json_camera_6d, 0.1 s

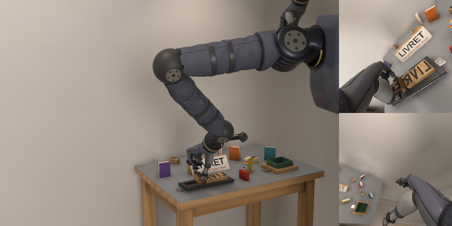R 436 -275 1504, 3 98 20, -15 -19 97, 96, tips 15 -12 123, 21 106 124, 4 106 125, -13 107 122, -28 104 102. L 104 213 1426, -16 95 25, 43 30 -85, 21, tips 15 -21 124, 15 -71 125, 7 -45 62, -10 -43 56, -22 -42 51. Camera 1340, -3 -98 -20
{"right": {"position": [0.436, -0.275, 1.504], "rotation": [-0.989, 0.056, -0.140, -0.148, -0.190, 0.971], "gripper": 0.096, "thumb": [0.015, -0.012, 0.123], "index": [0.021, 0.106, 0.124], "middle": [0.004, 0.106, 0.125], "ring": [-0.013, 0.107, 0.122], "little": [-0.028, 0.104, 0.102]}, "left": {"position": [0.104, 0.213, 1.426], "rotation": [0.889, 0.026, 0.457, 0.430, 0.298, -0.852], "gripper": 0.021, "thumb": [0.015, -0.021, 0.124], "index": [0.015, -0.071, 0.125], "middle": [0.007, -0.045, 0.062], "ring": [-0.010, -0.043, 0.056], "little": [-0.022, -0.042, 0.051]}}

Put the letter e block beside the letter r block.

{"right": {"position": [0.436, -0.275, 1.504], "rotation": [-0.989, 0.056, -0.140, -0.148, -0.190, 0.971], "gripper": 0.096, "thumb": [0.015, -0.012, 0.123], "index": [0.021, 0.106, 0.124], "middle": [0.004, 0.106, 0.125], "ring": [-0.013, 0.107, 0.122], "little": [-0.028, 0.104, 0.102]}, "left": {"position": [0.104, 0.215, 1.427], "rotation": [0.888, 0.027, 0.458, 0.429, 0.305, -0.850], "gripper": 0.006, "thumb": [0.016, -0.039, 0.120], "index": [0.017, -0.054, 0.121], "middle": [0.007, -0.044, 0.063], "ring": [-0.011, -0.042, 0.057], "little": [-0.022, -0.042, 0.051]}}
